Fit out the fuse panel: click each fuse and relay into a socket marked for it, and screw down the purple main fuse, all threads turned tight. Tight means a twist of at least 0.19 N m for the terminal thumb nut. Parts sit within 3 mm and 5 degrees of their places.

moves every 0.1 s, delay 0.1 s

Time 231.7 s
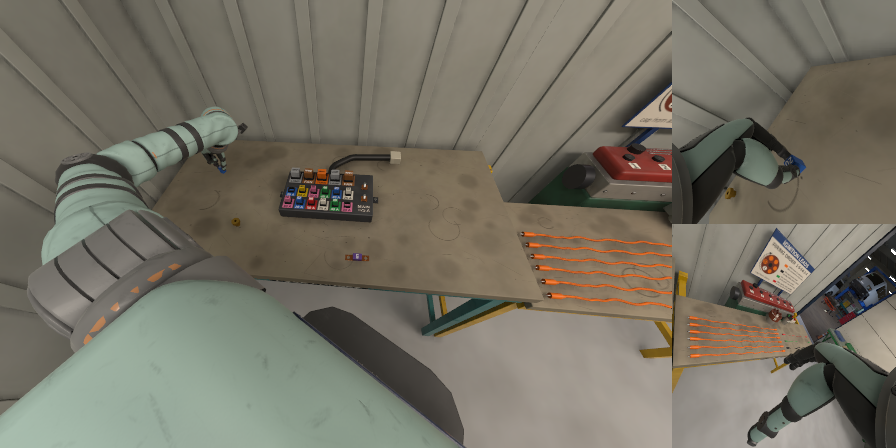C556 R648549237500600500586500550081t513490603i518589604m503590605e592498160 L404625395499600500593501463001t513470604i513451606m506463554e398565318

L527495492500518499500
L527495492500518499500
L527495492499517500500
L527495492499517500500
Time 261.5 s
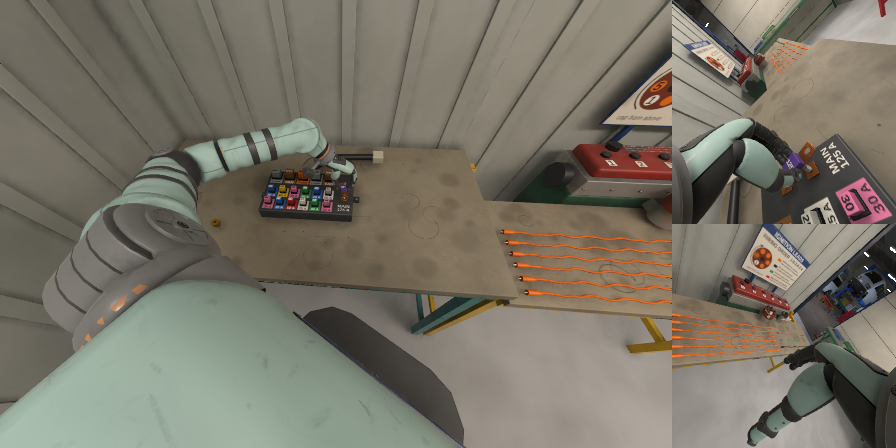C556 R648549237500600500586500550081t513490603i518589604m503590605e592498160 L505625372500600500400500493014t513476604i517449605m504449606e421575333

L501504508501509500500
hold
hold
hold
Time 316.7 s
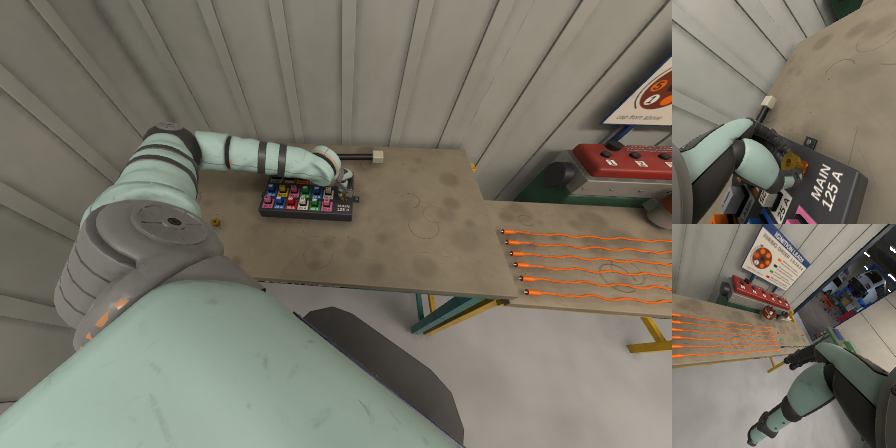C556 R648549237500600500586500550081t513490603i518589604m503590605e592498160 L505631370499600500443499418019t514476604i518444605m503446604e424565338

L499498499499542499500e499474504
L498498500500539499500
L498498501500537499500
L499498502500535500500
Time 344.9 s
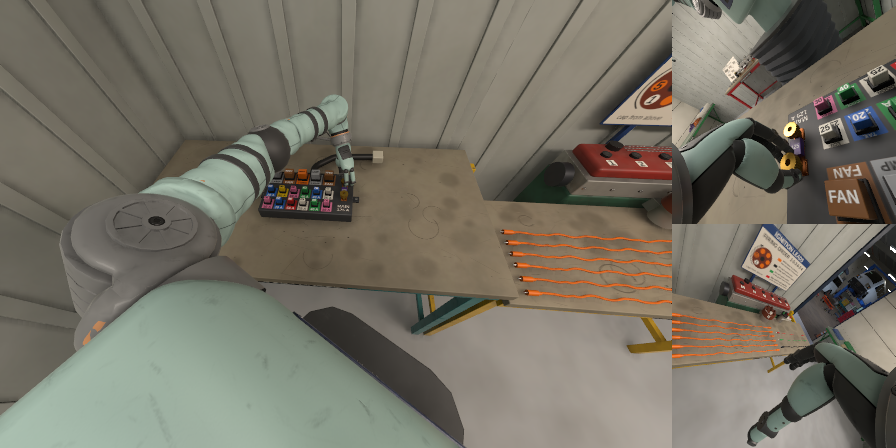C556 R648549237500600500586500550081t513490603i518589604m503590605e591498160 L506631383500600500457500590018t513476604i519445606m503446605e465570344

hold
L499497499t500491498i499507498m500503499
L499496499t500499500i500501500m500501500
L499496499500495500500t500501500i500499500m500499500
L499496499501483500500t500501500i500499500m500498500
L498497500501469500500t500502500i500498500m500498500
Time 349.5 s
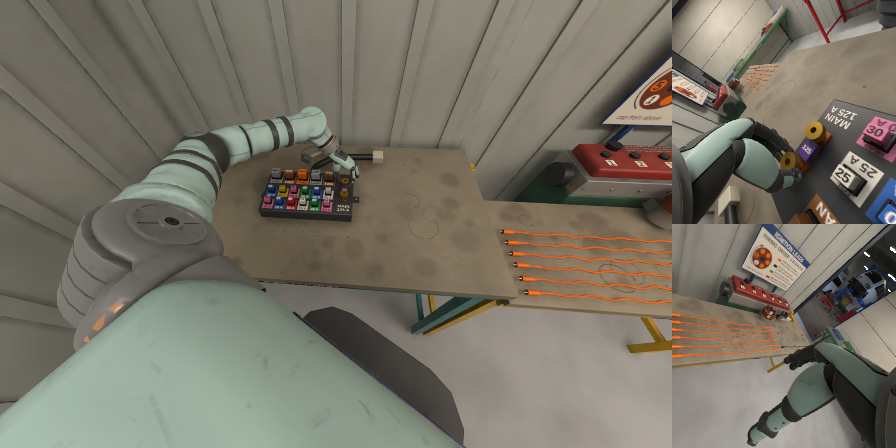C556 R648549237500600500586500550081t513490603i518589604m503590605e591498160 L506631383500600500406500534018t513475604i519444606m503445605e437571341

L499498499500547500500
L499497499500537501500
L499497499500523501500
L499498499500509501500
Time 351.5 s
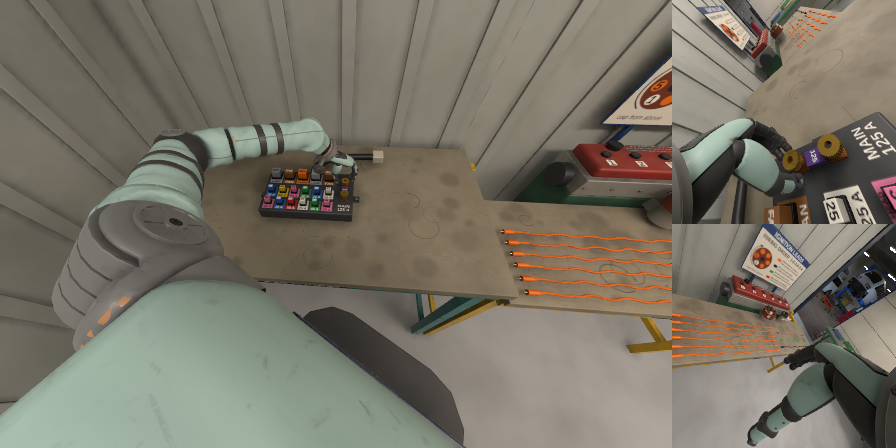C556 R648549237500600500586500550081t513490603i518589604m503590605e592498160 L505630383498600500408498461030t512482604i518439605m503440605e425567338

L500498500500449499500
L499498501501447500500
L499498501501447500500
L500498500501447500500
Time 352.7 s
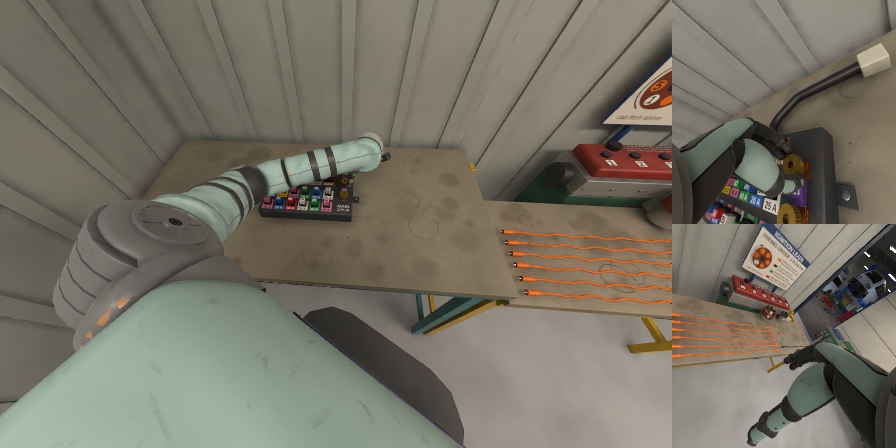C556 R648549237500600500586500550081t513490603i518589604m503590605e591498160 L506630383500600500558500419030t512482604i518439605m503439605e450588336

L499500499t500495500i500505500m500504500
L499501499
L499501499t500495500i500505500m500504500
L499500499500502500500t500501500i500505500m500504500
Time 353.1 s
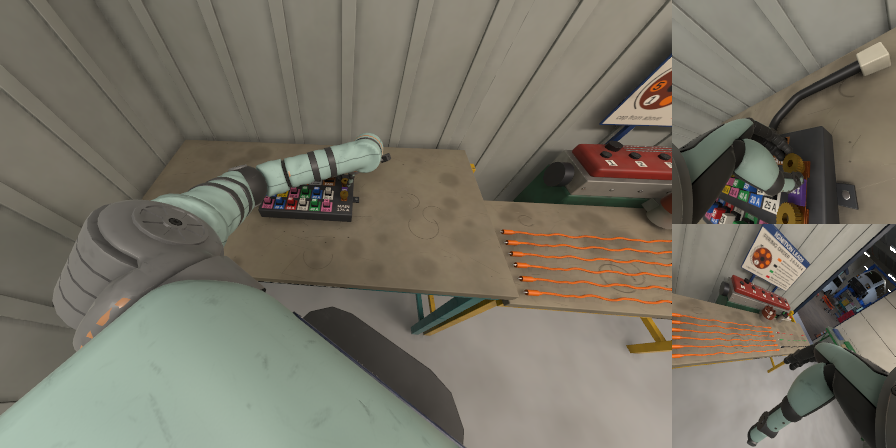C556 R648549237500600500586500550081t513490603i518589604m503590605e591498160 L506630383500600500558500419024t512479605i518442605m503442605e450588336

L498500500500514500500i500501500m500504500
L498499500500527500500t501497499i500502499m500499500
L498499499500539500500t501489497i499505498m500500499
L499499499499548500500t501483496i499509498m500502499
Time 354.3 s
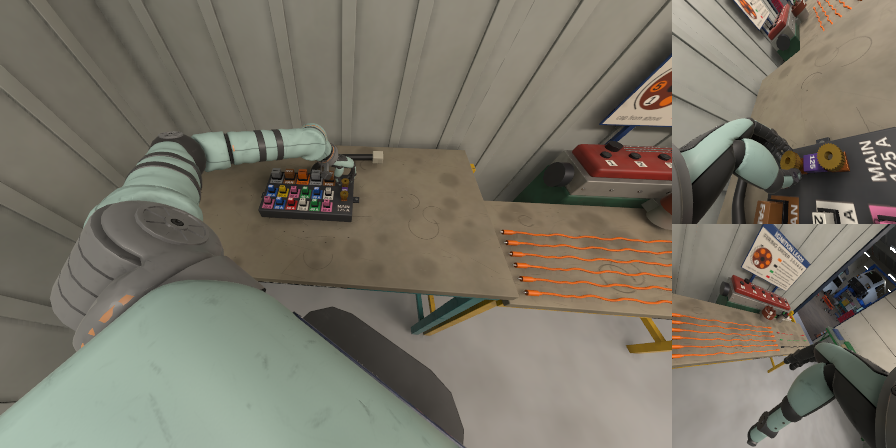C556 R648549237500600500586500550081t513490603i518589604m503590605e592498160 L506631382499600500409499459018t512475604i518443606m503445604e425568337

L499498499499553499500
L499498499499553499500
L500498499499553499500
L500498499500552500500t502487496m501505498
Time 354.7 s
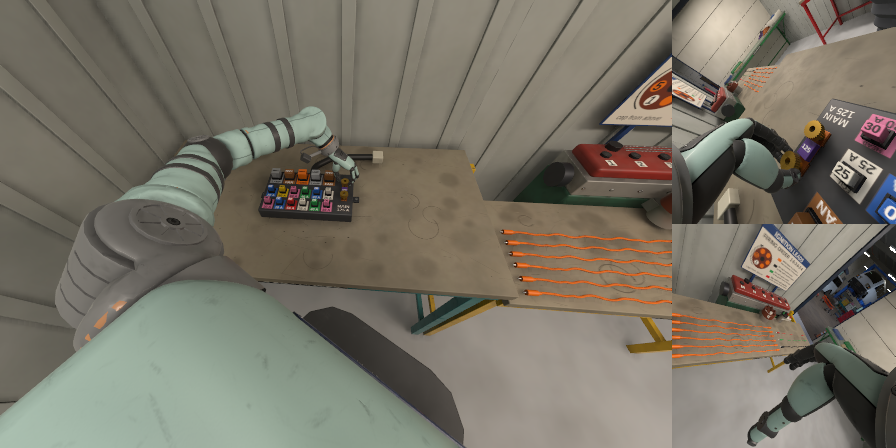C556 R648549237500600500586500550081t513490603i518589604m503590605e591498160 L506631383500600501407500536018t512475604i518443606m503445605e438573340

L499498498501545501500
L499497498500536501500
L498497498500522501500t502491497i500510497m500503499
hold
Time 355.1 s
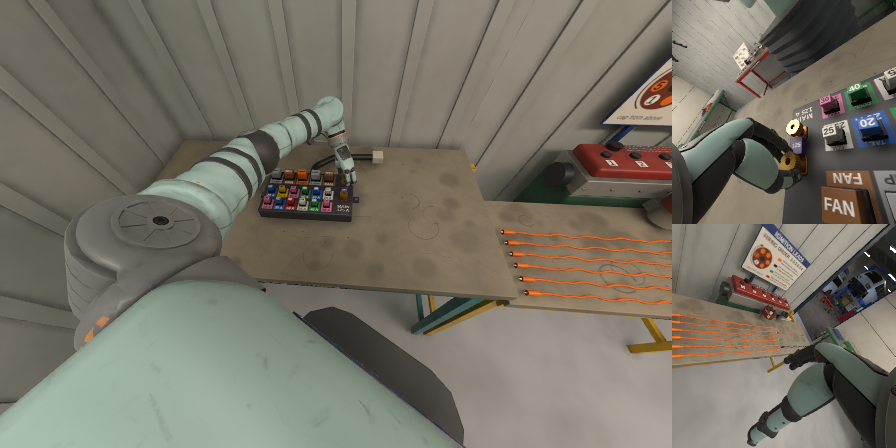C556 R648549236500600500587500550081t513490603i518589604m503590605e591498160 L506631383501600500451501587019t511476604i518444605m503445604e462571343

Lt502488497i499510497
Lt502486496i499511497
Lt502487496i499510497
L498497499t501495499i500504499m500501500
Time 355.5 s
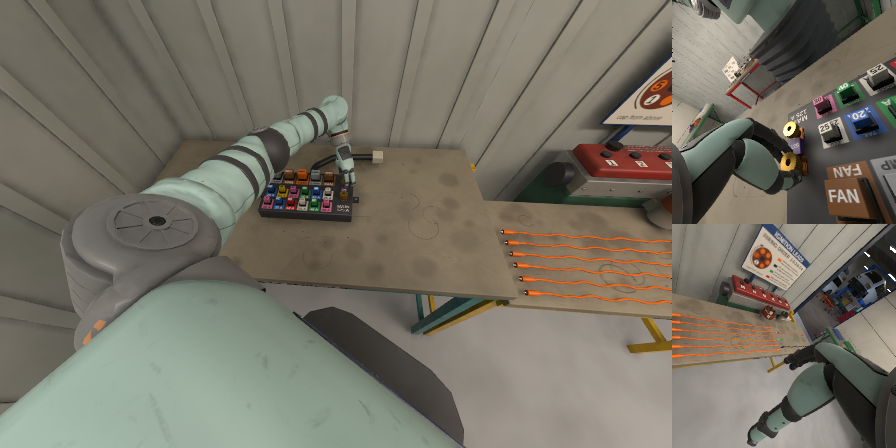C556 R648549236500600500586500550081t513490603i518589604m503590605e591498160 L506631382501600500457500590019t511477604i518444605m503446604e465571343

L499496499t500501500i501500500m500500499
L499495499500489500500t500502500i501499500m500499500
L498496499500475500500t500502500i500499500m500498500
L497498499500462500500t501502500i500498500m500497500
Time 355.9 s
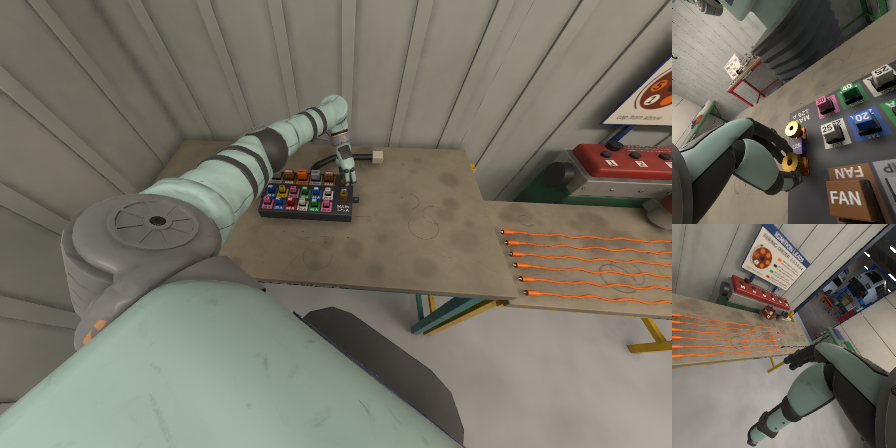C556 R648549236500600500586500550081t513490603i518589604m503590605e591498160 L506630383500600500451500587022t511478604i518443606m503445604e462571343

L498499499500452500500t501503500i500497500m500497500e441505493
L498499500500448500500
L499499499500447499500m500498500
L500498499501446499500
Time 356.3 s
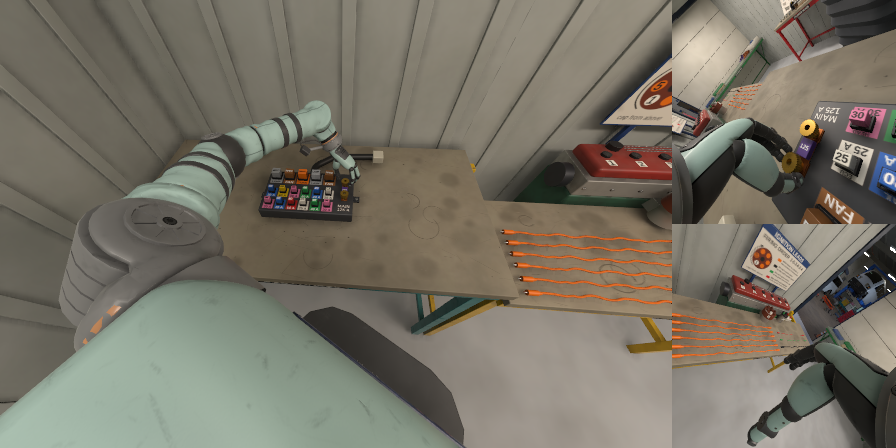C556 R648549237500600500586500550081t513490603i518589604m503590605e592498160 L506630383499600500408499538027t512481604i518440606m503442604e439573341

L499499499501446500500
L500499498500449499500
L501498497500452498500e489500495
L501498497500452499500
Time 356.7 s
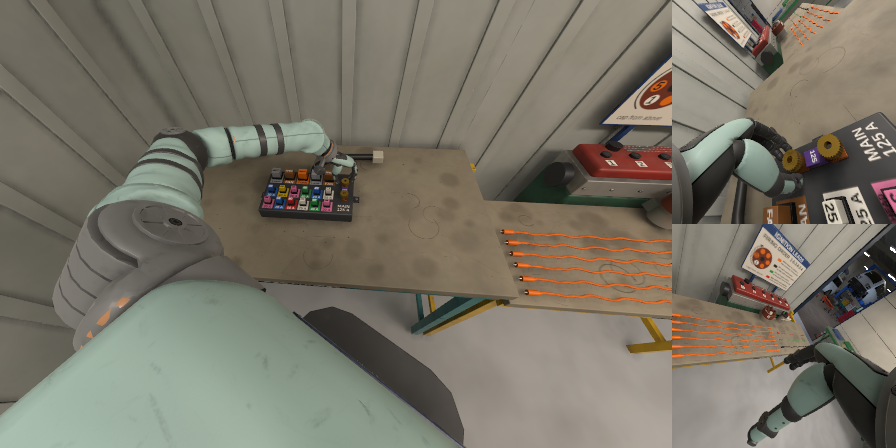C556 R648549237500600500586500550081t513490603i518589604m503590605e592498160 L506630383498600500409498459029t512481604i518439606m503440604e425567338

L500498499501449499500i499500500m501499501
L499497500501447499500
L500498500501447500500
L500498500501447501500
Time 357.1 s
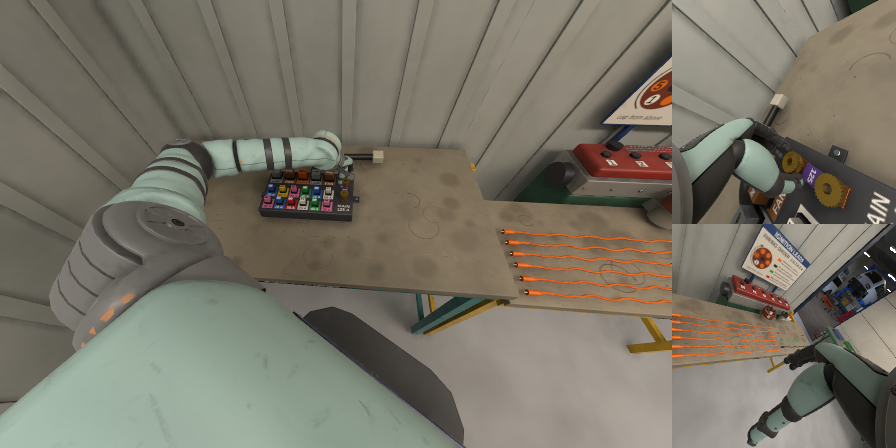C556 R648549237500600500586500550081t513490603i518589604m503590605e592498160 L506630382500600499463499407030t512482604i518439606m503440605e427574337

L500498499501447501500
L499499499500453501500t501500500
L499498499500462501500
L499498498500476501500
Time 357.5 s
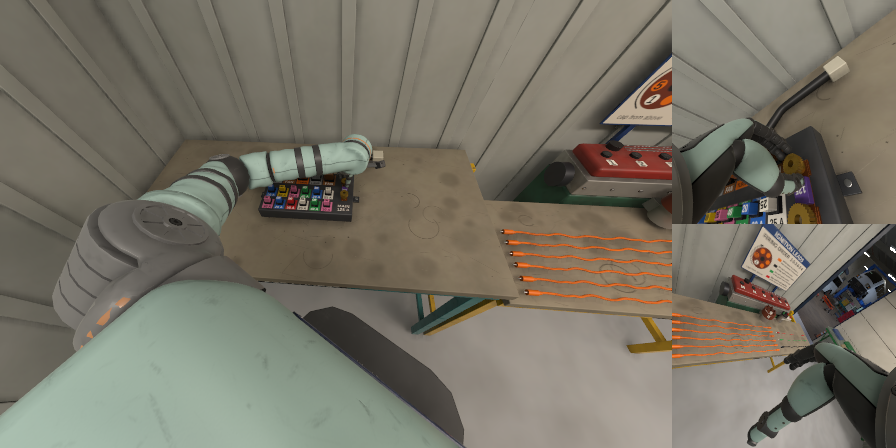C556 R648549237500600500586500550081t513490603i518589604m503590605e591498160 L506630383501600500539499408030t512482604i518439606m504439605e443583337

L499499498500490501500
hold
hold
Li500501500m500501500
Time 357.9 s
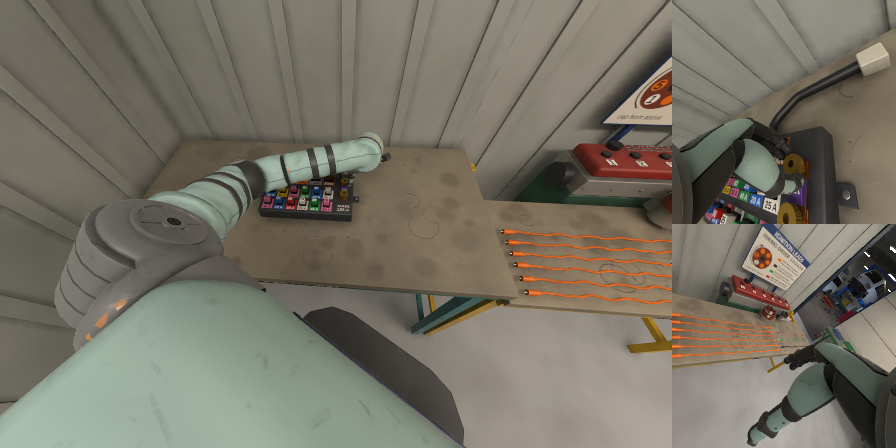C556 R648549237500600500586500550081t513490603i518589604m503590605e591498160 L506630383500600500558500419030t513482604i518439606m504439605e449585337

L500500500t500496500i500506500m500505500
L500501500m500505500
Lt500496500i500506500m500505500
L499500499500502500500t500499500i500502500m500501500
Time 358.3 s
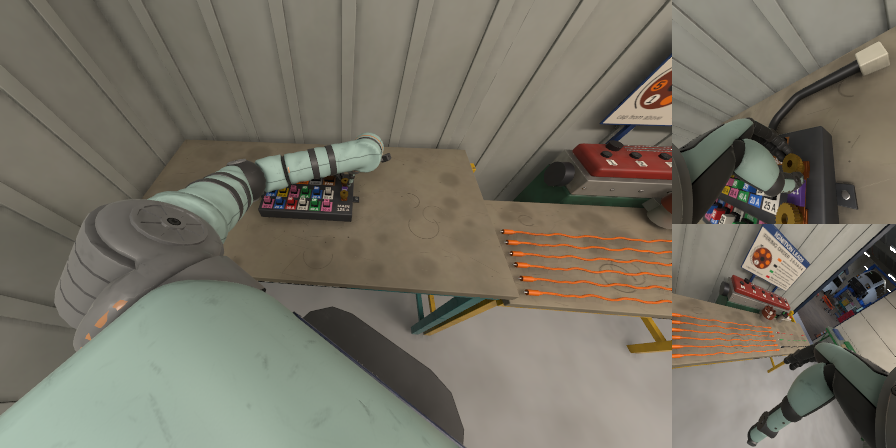C556 R648549237500600500586500550081t513490603i518589604m503590605e591498160 L506630383500600500558500418024t513480604i517443606m504443605e449585337

L498500499500513500500t500494499i500505498m500501499
L498499499500527500500t501489497i500508497m500502498
L498499499500539500500t501486496i500509497m500503498
L498499500500548499500t500486496i499510497m500503499
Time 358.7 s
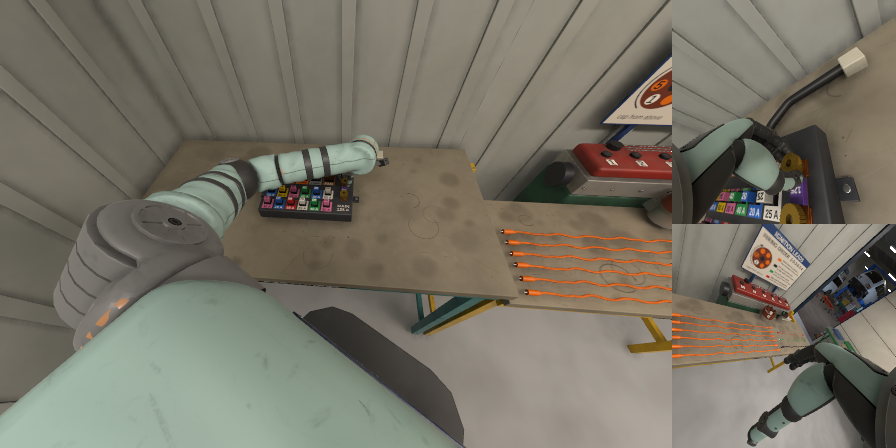C556 R648549237500600500586500550081t513490603i518589604m503590605e591498160 L506631383499600500539500408020t513478604i518445605m504445605e444584337

L498498500499552499500t500485496i499511497m500504499
L498498500500553500500t500486496
L499499499500554499500
L498499499499553499500
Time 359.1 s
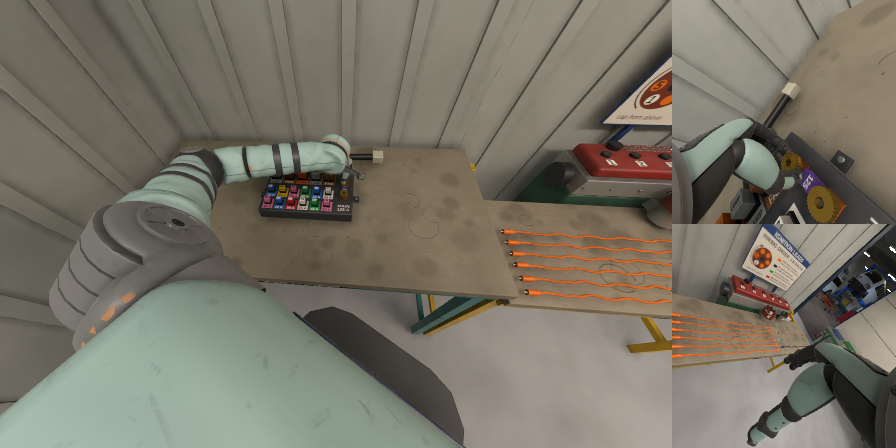C556 R648549237500600500586500550081t513490603i518589604m503590605e591498160 L506631383499600500465500406019t514477604i517445605m504446604e428576336

L498499499499550499500
L498499500500548499500
L498498501500549500500
L498498501500551499500
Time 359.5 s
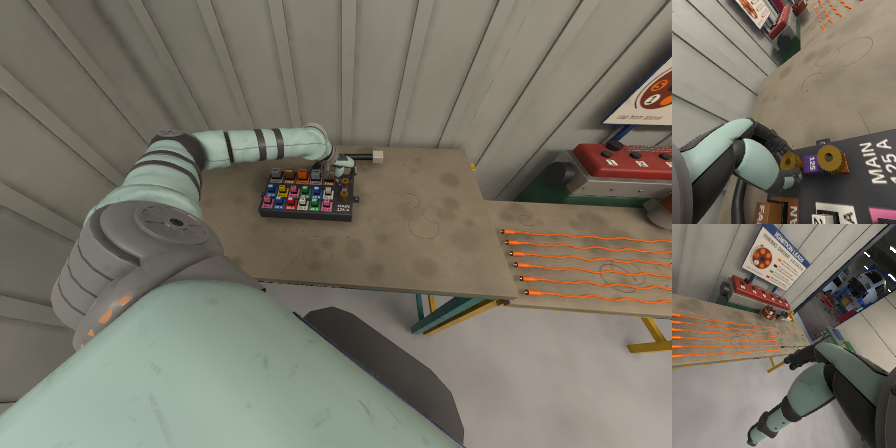C556 R648549237500600500586500550081t513490603i518589604m503590605e591498160 L506631382499600500409499458019t513476604i518444605m503445604e424568337

L499498500499553499500
L499498500499553499500
L499498500500553499500
L499498499500552500500
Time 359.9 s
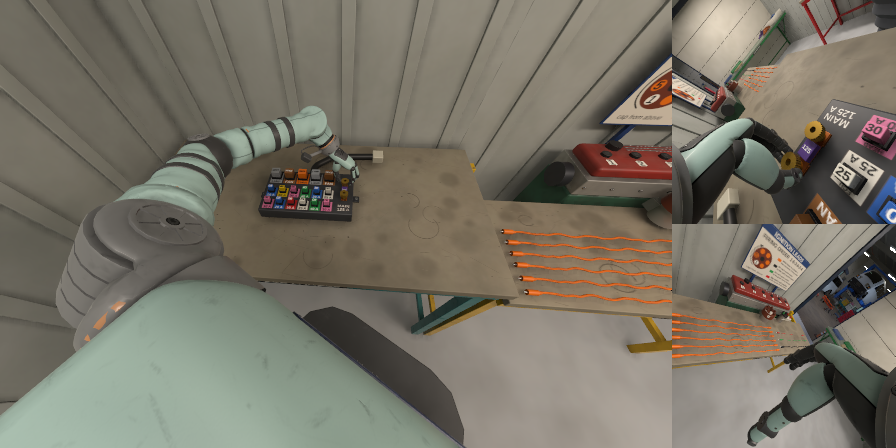C556 R648549237500600500586500550081t513490603i518589604m503590605e591498160 L506631383500600500407500536019t514476604i518444606m503445605e438573341

L499498499500546500500t499488497i500513496
L499498499500537500500
L499497499500522501500
L499497499500508501500
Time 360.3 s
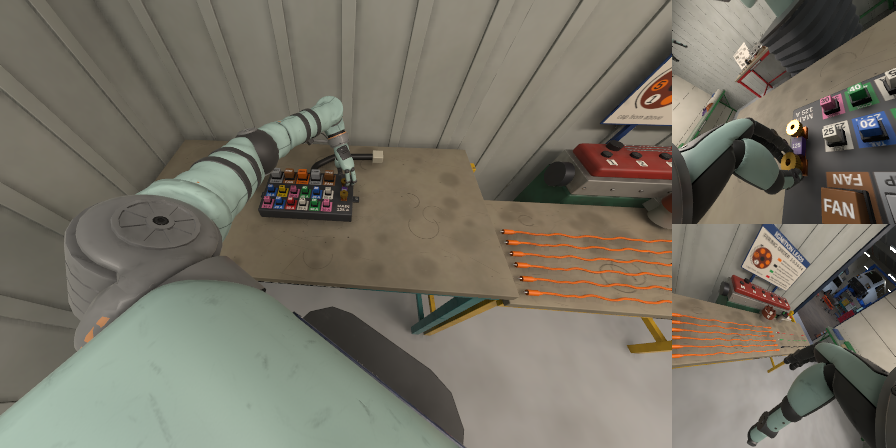C556 R648549237500600500587500550081t513490603i518589604m503590605e591498160 L506631383501600500451501587019t513476604i518445605m503445605e461571344

Lt500489497i499510497
Lt500490497
Lt500493498i499507498m500503499
L499497499t500497499i500503499m500501499
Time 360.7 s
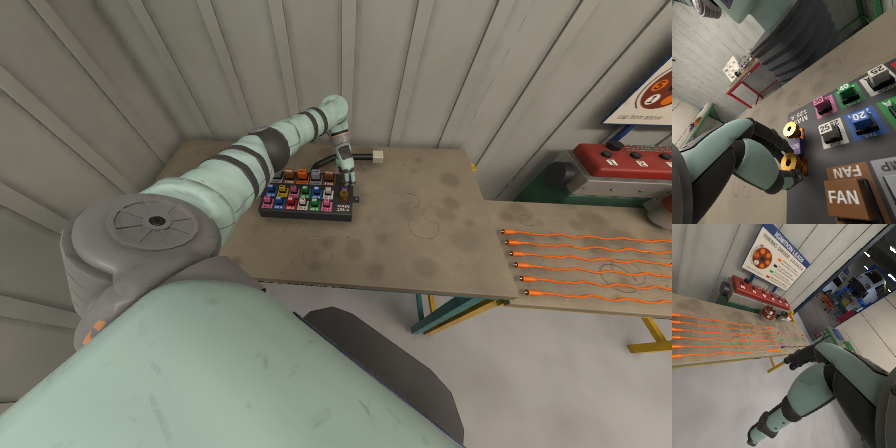C556 R648549236500600500586500550081t513490603i518589604m503590605e591498160 L506631382500600500457500590019t512477604i518445605m503445605e465570344

L499496499500499500500t501500500i501500500m500499500
L499496500500489500500t500501500i500499500m500499500
L499497500500476500500t500501500i500498500m500498500
L498498499501463500500t500502500i500498500m500497500e450504497
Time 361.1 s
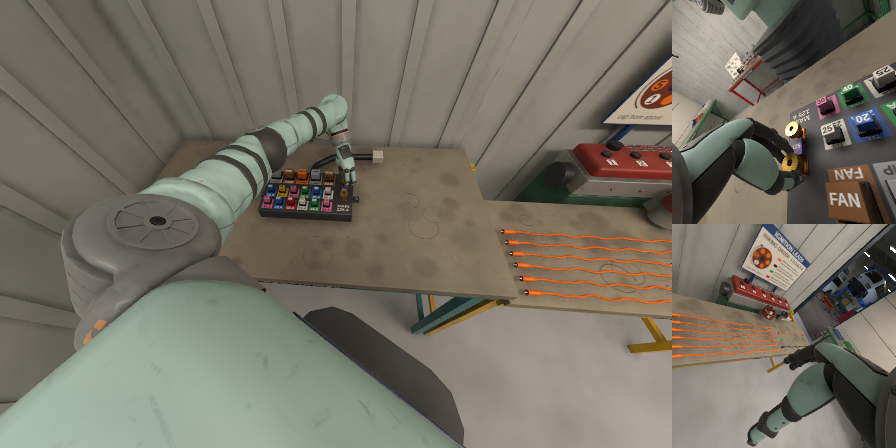C556 R648549237500600500586500550081t513490603i518589604m503590605e591498160 L506630383500600500450500587022t513478604i519443606m503444605e461571344

L498499499500453500500t500503500i500497500m500496500
L498499499500449499500m500498500
L499499499500447499500t500502500m500499500
L499498499501447499500i499499499m500499500
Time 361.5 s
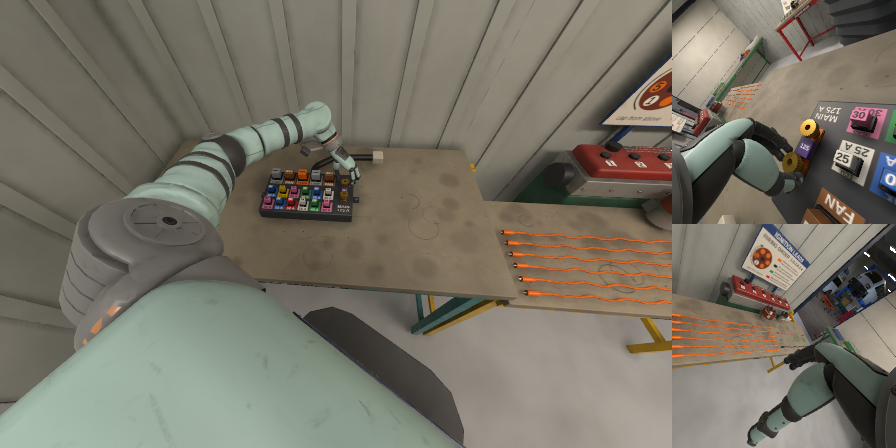C556 R648549237500600500586500550081t513490603i518589604m503590605e592498160 L506631383499600500407499538027t512480604i519440606m503441605e439573341

L499499499501448500500
L500499498500450499500i499500500
L501498498500453498500e489497496
L501498498500453499500
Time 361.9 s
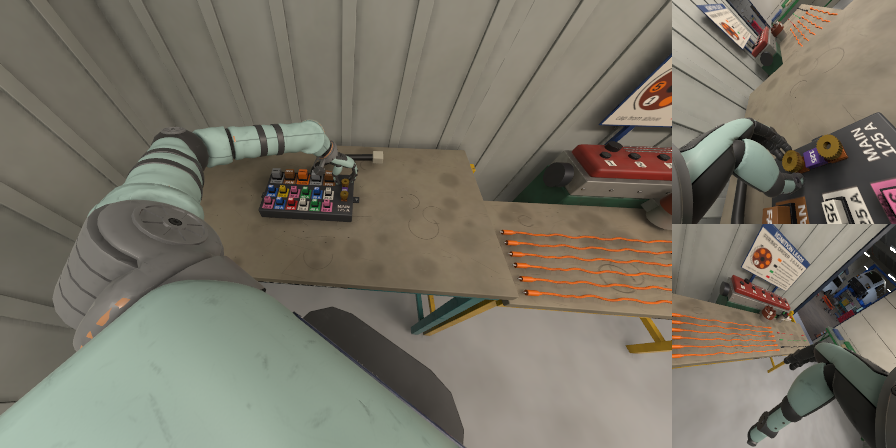C556 R648549237500600500586500550081t513490603i518589604m503590605e592498160 L506631383498600500408498460029t512481604i518439605m503440605e425566338

L500498500501450500500
L499498501501448500500
L499498500501447500500
L499498500501446500500
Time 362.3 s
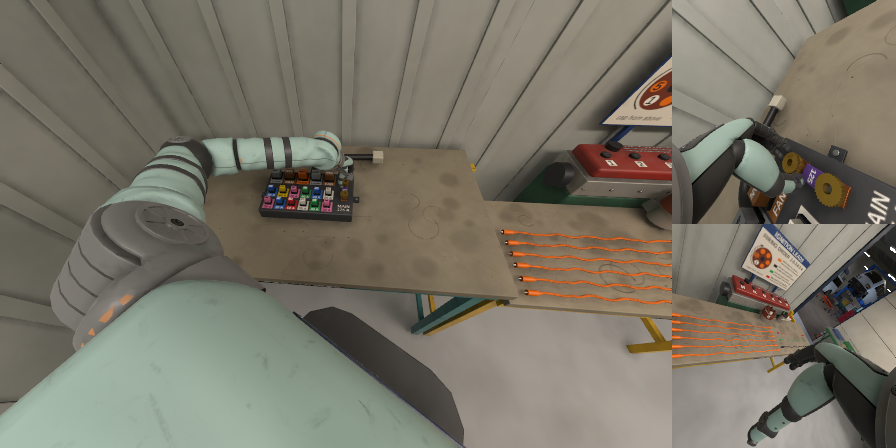C556 R648549237500600500586500550081t513490603i518589604m503590605e592498160 L506630383500600499460499408029t512481604i518439605m503440605e427573337

L499498500501447501500
L500498499500452502500
L500499499500461502500
L499499499500474501500
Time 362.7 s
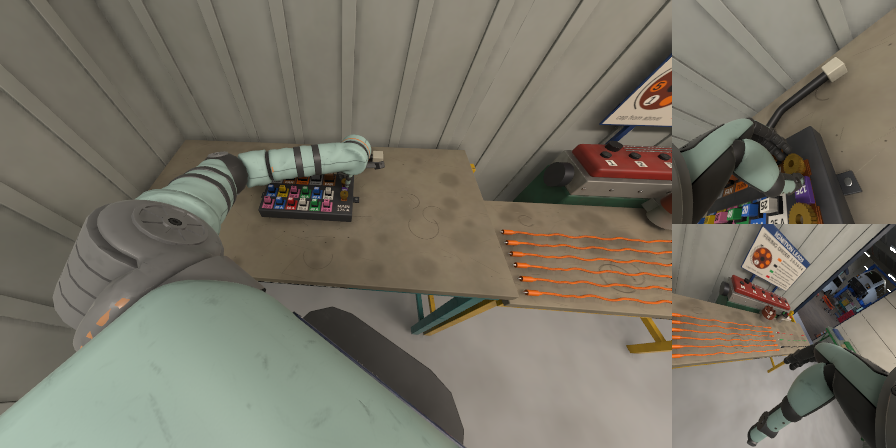C556 R648549237500600500586500550081t513490603i518589604m503590605e592498160 L506630383501600499537499407029t512481604i518439605m503440605e443582338

L499499499500489501500
L498499499500497501500
hold
hold
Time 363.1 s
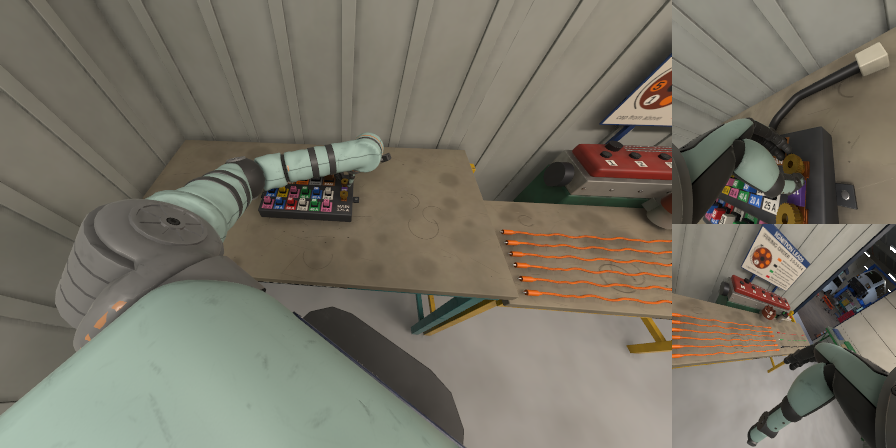C556 R648549237500600500586500550081t513490603i518589604m503590605e591498160 L506630383500600500558500419029t512481604i518439605m503440605e449584338

L499500499t500496501i500506500m500504501
L500500499
L500500499t500495500i500506500m500505500
L499500499500502500500t500498500i500501500m500501500
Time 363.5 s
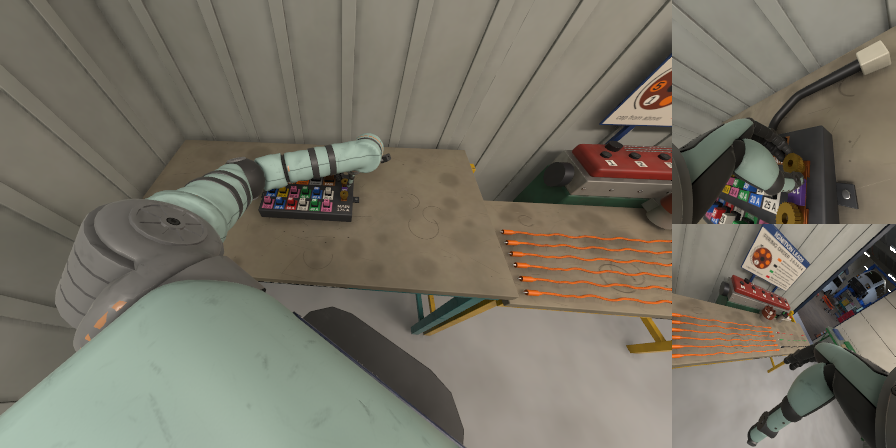C556 R648549237500600500586500550081t513490603i518589604m503590605e591498160 L506630383500600500558500419024t512479605i518443606m503442606e449584338

L499500499500514500500t501493498i500505498m500502499
L499500500500527500500t501487496i500509497m500503498
L498499500500539499500t501486496i499510497
L498498500500548499500t501485496i499510497m500503499
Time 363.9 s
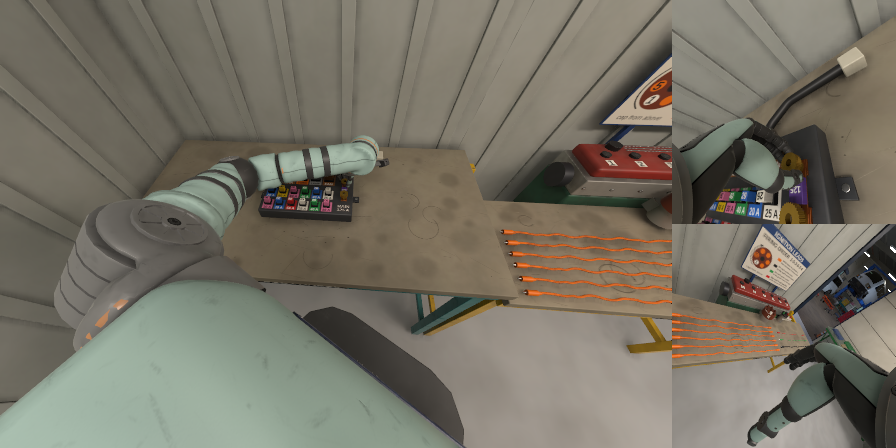C556 R648549237500600500586500550081t513490603i518589604m503590605e591498160 L506631383499600500540500408020t513477604i518445605m503445605e444583338

L498498500500552500500t501485495i499511497
L498499500500553500500
L498499500499554499500
L498499500499553499500t500486496m501503499
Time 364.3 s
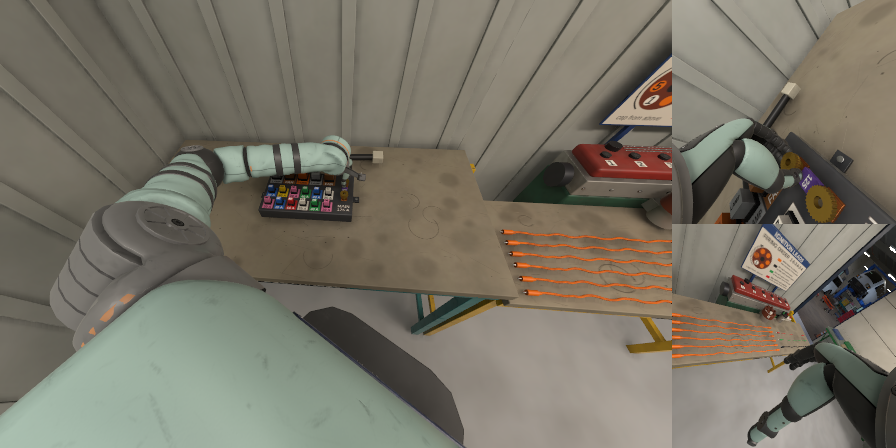C556 R648549237500600500586500550081t513490603i518589604m503590605e592498160 L506631383499600500465500406018t514476604i518444605m503445604e428575337

L498498500499550499500
L498498500500548499500
L498498501500549499500
L499498501500551499500
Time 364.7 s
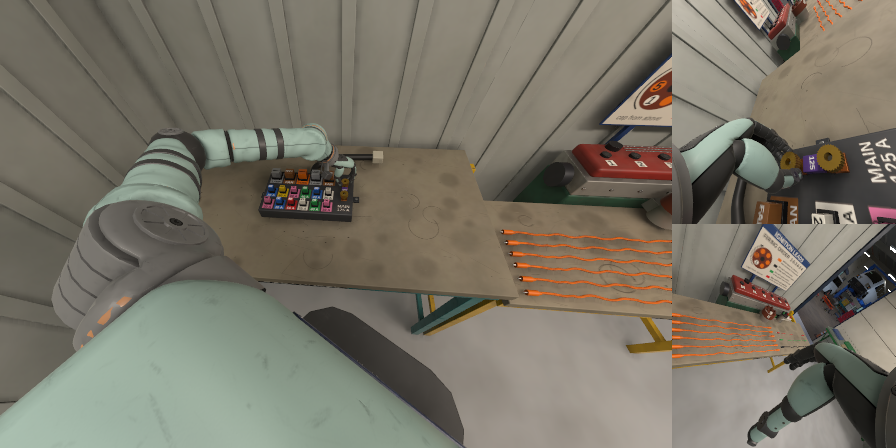C556 R648549237500600500586500550081t513490603i518589604m503590605e592498160 L506631382499600500409499459019t513476604i518444605m504445605e425567338

L499498500499553499500
L499498500499553499500
L500498500500553499500
L500498499500552500500
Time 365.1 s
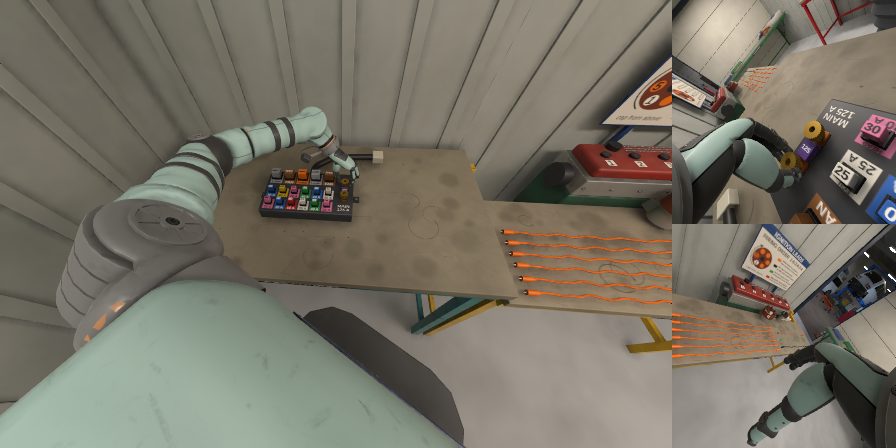C556 R648549237500600500586500550081t513490603i518589604m503590605e592498160 L506631383500600500407500536019t513475604i518444606m504444605e438573341

L500498499500545501500
L500497499500536501500t499487496i500513496m500505498
L499497499500522501500
hold
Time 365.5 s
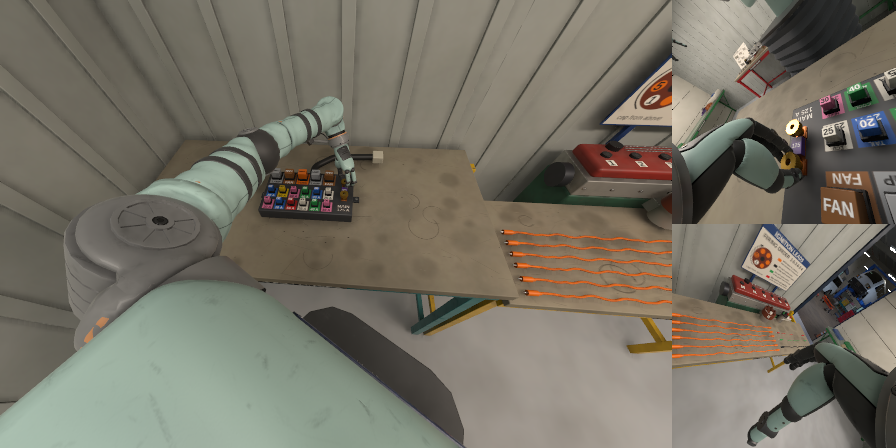C556 R648549237500600500587500550081t513490603i518589604m503590605e591498160 L506631383501600500451500587019t513475604i518444606m504445605e462571344

Lt500489497i499511497m500504499
L499497498500500500500t500492498i498508497m500503499
hold
L499498499i499508498
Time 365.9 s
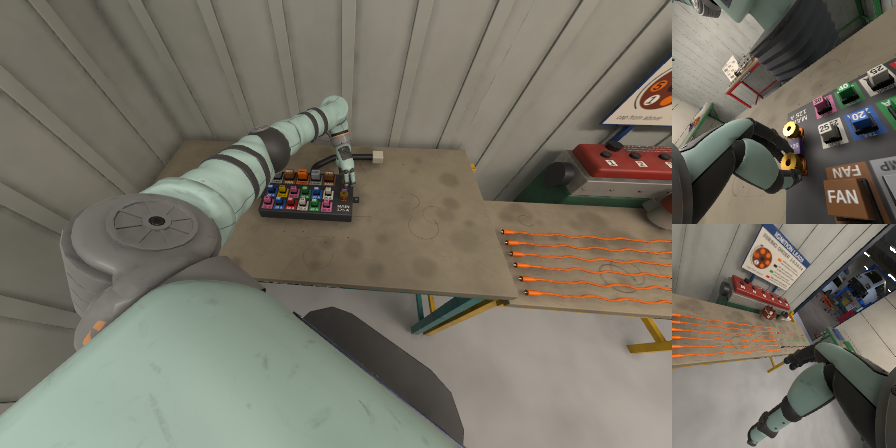C556 R648549237500600500586500550081t513490603i518589604m503590605e591498160 L506631382500600500457500590019t512476604i518445605m503445605e465570344

hold
Lt501492498i500507498m500502499
L499497499t500497499i500503499m500501500
L499496499t500501500i499500500m500499500
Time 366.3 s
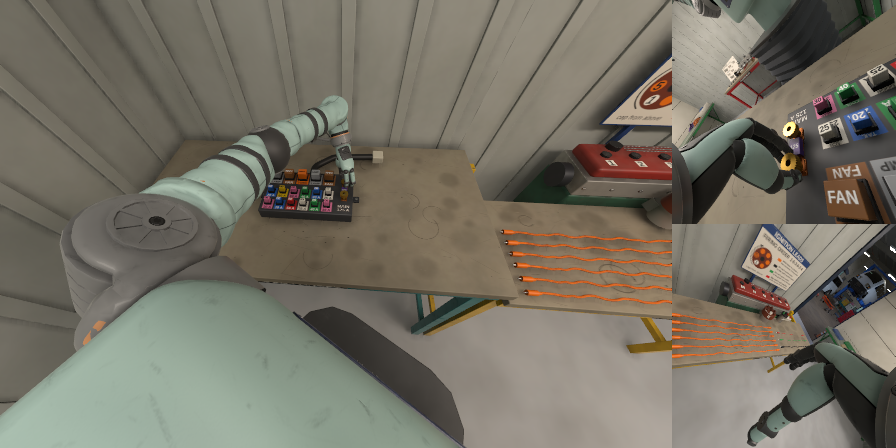C556 R648549237500600500586500550081t513490603i518589604m503590605e591498160 L506631383500600500457500590019t512477604i518445605m503445605e465570344

L499496499500489500500t500501500i499499500m500499500
L499496499500475500500t500502500i500498500m500498500
L498498499500463500500t500502500i500498500m500497500e450504498
L498499500500453500500t500503500i500497500m500497500
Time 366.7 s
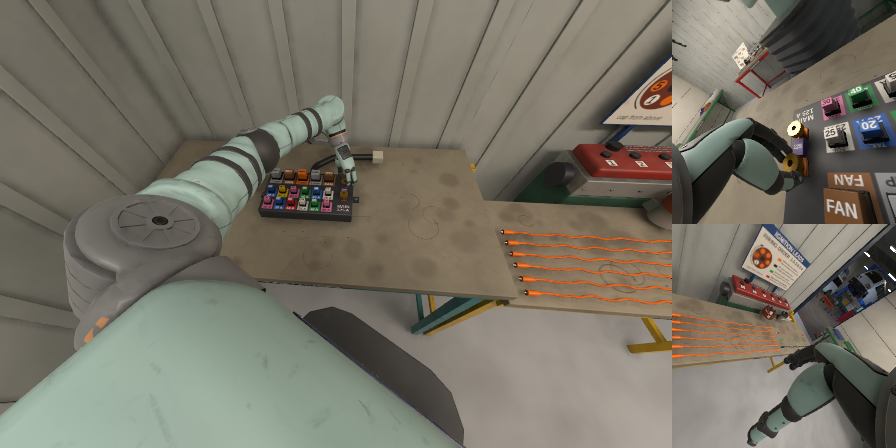C556 R648549237500600500586500550081t513490603i518589604m503590605e591498160 L506630383500600500441500581023t512479604i518442606m503444605e457572344

L498499500500449499500t500503500
L499498499501448499500i500499500m500498500
L499499499501447500500
L499499499501447499500t501501500
